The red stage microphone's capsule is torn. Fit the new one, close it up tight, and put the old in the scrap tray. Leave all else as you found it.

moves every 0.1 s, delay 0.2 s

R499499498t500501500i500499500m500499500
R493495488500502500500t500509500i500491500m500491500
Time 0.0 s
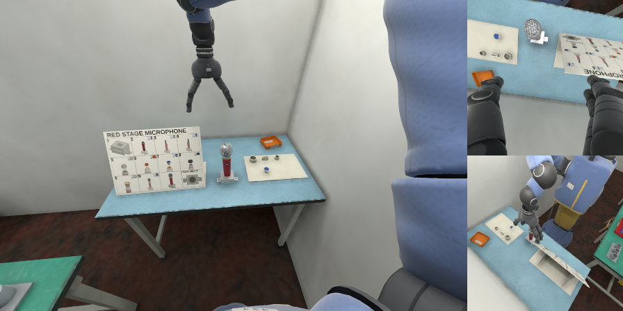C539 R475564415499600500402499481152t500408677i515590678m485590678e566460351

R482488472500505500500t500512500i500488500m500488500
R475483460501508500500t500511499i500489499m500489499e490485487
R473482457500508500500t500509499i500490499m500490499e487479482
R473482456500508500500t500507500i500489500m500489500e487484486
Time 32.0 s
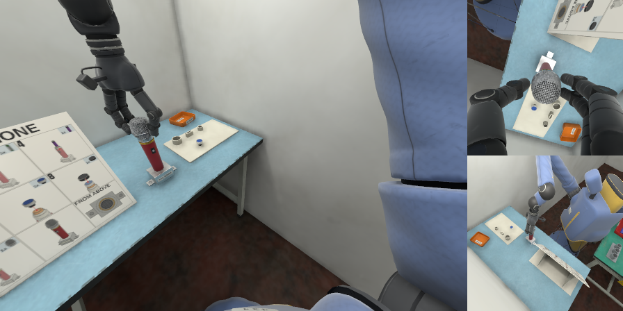C539 R435553350500600500406500533055t500460676i515538678m485538678e545452344

R499500499500488500500t500504500i500499500m500495500
R500499499500476500500t500499500m500495500
R500499499500464499500t500504500i500496499m500498500e499491491
R499499499500455499500t500511497i500489497m500493498
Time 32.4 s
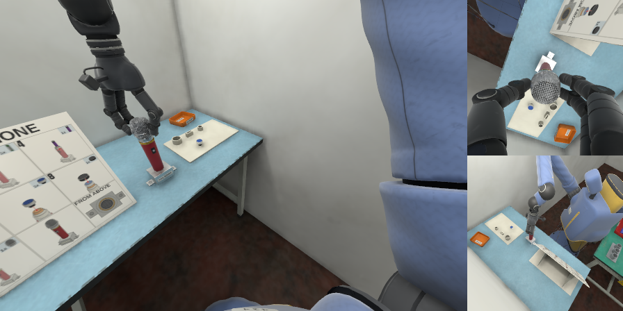C539 R435553350500600499401500515049t500463677i515536679m485533678e545451343

R499499499500451500500t500520495i500484496m500489497e498488486
R499499499500451500500t500520494i500483496m500487496
R499498499500451500500t500520495i500483496m500486497
R499499499500450500500i500482496e498487485
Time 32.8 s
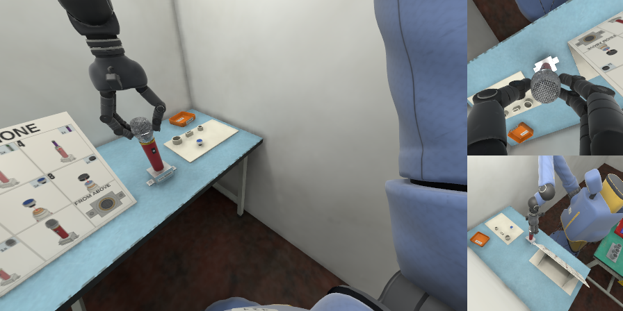C539 R435553350500600500414500449046t500465676i515535678m485532678e544446337

R499499499500450500500
R499499499500449500500e497486483
R499499500500448500500
R499499499500448500500
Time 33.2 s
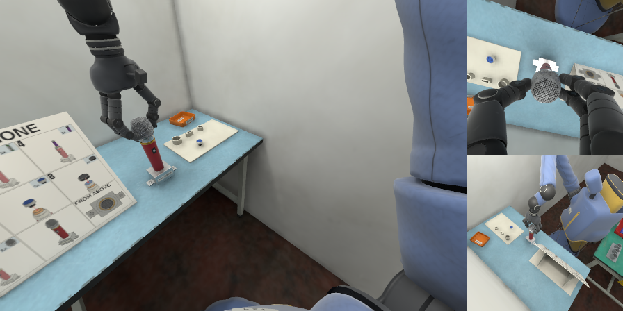C539 R435553350500600500472500404046t500465676i515534678m485532678e543440330

R498499499500449500500e495488482
R498499499500449500500
R499499498500448500500e494488480
R499499499500448500500
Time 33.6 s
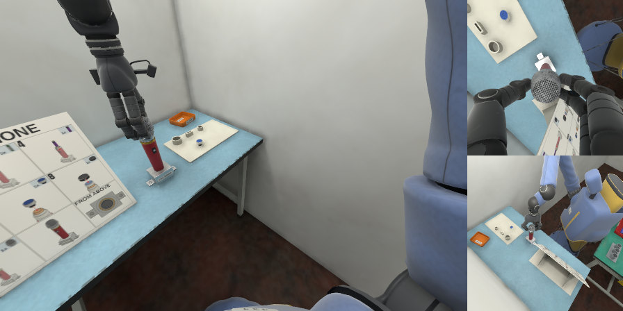C539 R434553350500600500547500412046t500465676i515534678m485532678e541434322

R499499499500448500500
R499499498500448500500e492489479
R499499498500448500500
R500499498500449500500
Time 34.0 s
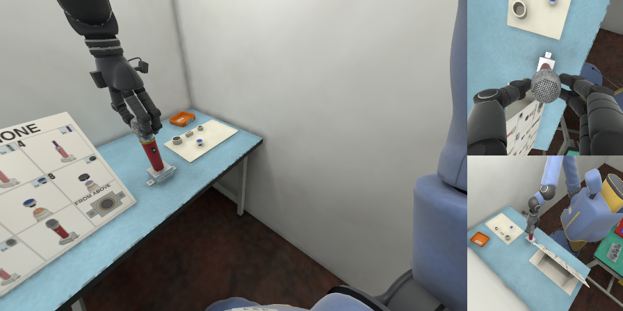C539 R434553350500600500596500470046t500465676i515534678m485532678e539429312

R500499499500448500500e490491477
R500499499500448499500
R499499499500449499500
R499499499500449500500
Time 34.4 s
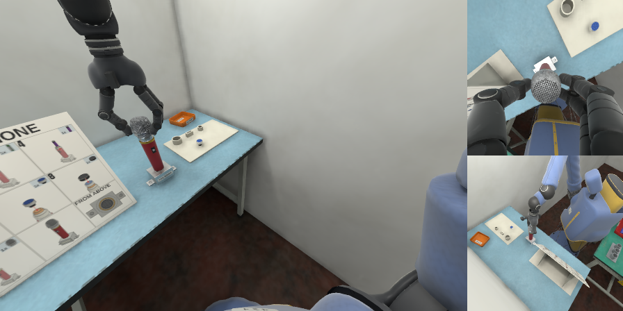C539 R434553350500600500589500546046t500465676i515534678m485532678e535424302

R500499499500448500500e487493477
R500499499500449500500
R500496499501463499500
R500491499501484500500e500498496
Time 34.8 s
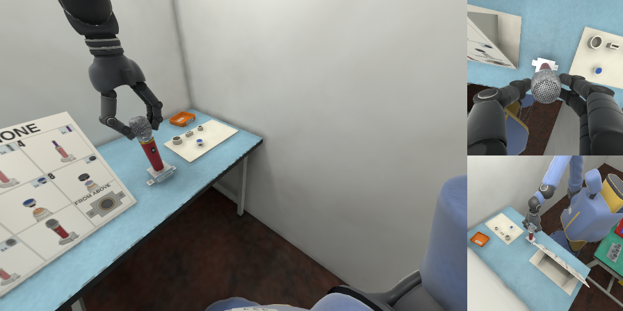C539 R434553350500600499533501595046t500465676i515534678m485532678e530421293

R499491499500497500500e505500504
R500495499
hold
hold
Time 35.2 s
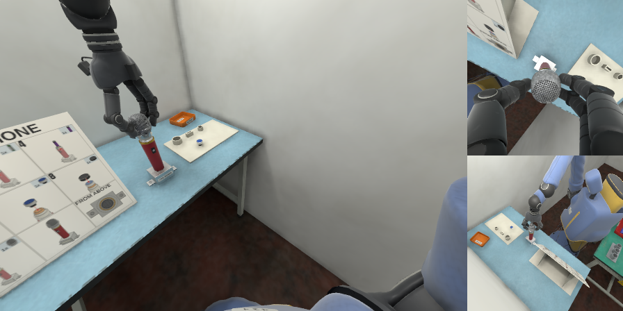C539 R435551350500600500519500598046t500465676i515534678m485532678e531421291

R500495498e503501504
R502492499e508501506
R502487499e511501508
R501483499e511501510
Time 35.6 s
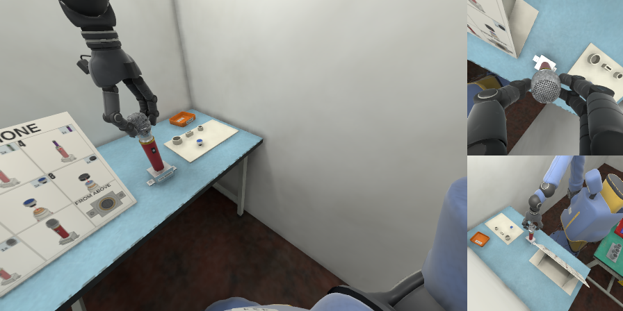C539 R435549350500600500519500598046t500465676i515534678m485532678e533421292

R499479498e511502510
R498478500e509502509
R492479505500501500500e501505512
R485482514500503499500e491508518
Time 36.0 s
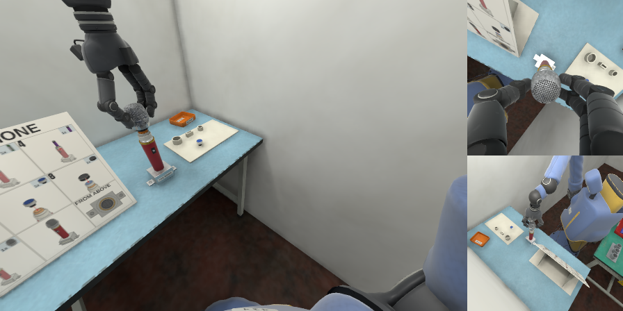C539 R435541350500600500519500598046t500465676i515534678m485532678e538421296

R476490524500506499500e477514523
R469499531500509499500
R468513532501510500500
R472526528501510500500
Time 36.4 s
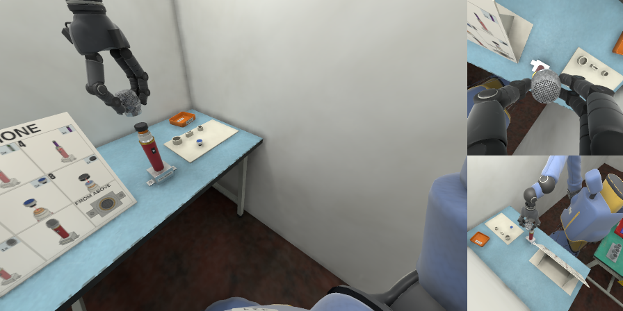C539 R426537360500600499527501596046t500465676i515534678m485532678e530426304

R484539517501510500500
R493549507501510500500
R499553501501510501500
R500554499501510501500
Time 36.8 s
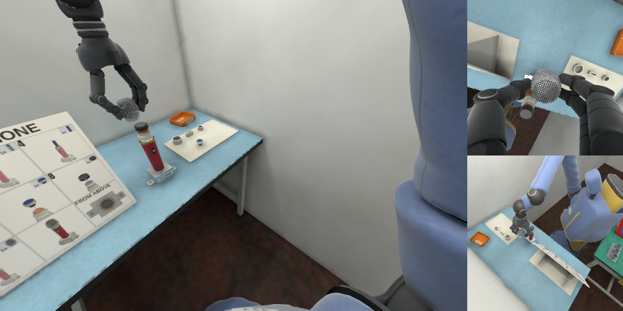C539 R418552368501600499541500591046t500465676i515534678m485532678e520435315

R500553499501510501500
R500551498501509500500
R500548498501507500500
R499544499500506500500
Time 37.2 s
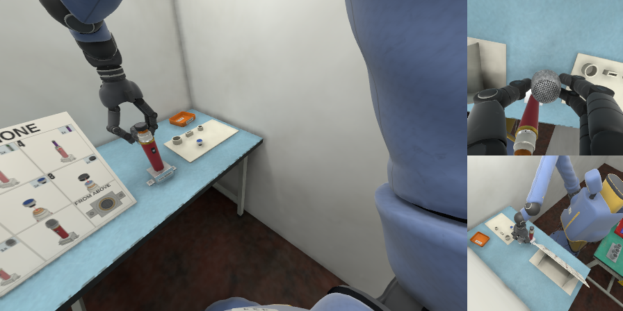C539 R419576368501600500554500584046t500465676i515534678m485532678e518444328

R500536499
R500527499
R500519499501500501500
R500513499
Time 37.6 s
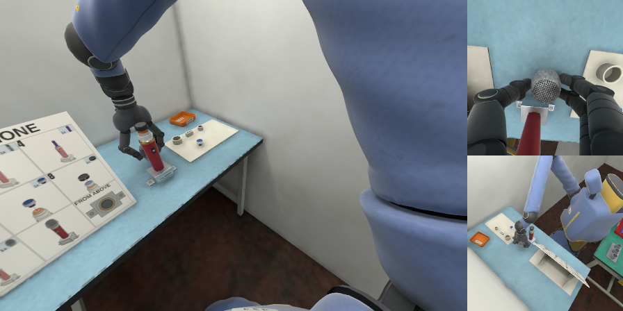C539 R419592368501600499559500581046t500465676i515534678m485532678e515452335

R500507499
hold
hold
Rt500515496i500487497m500489497
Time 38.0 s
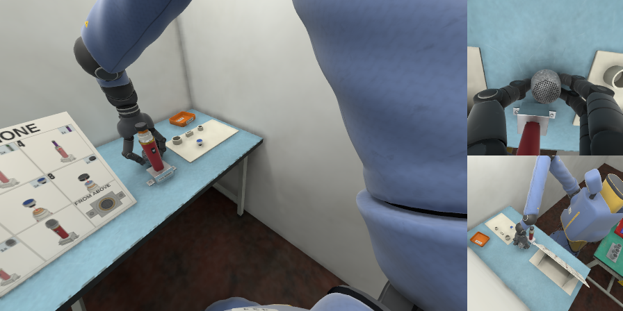C539 R418596368500600500559500581046t500465676i515534678m485532678e514454337

Rt500505499i500495499m500496499
Rt500499500i500501500m500501500
R500499499500499500500t500498500i500502500m500502500
R500489499t500497500i500503500m500503500
R500477499t500496500i500504500m500504500
R499465498500501499500t500494500i500505500m500507500
R499458498500502499500t500497500i500503500m500505500
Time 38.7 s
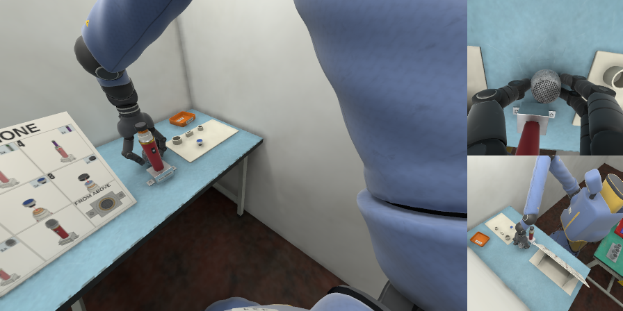C539 R419593368500600500558501581052t500462676i515537678m485535678e516452335

R499452499500503500500i500501500
R500448500500504500500
R500447499500505500500
R499446498500506500500e504481476
